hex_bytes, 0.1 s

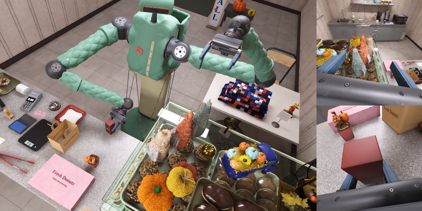R -193 1241 807, -51 57 -64, -78 0 63, 51. L 285 473 649, -53 35 -77, -78 16 61, 110. Camera 1313, 9 76 64, 99 -12 0

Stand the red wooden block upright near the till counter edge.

8008018008008008009EB804805802800800800000
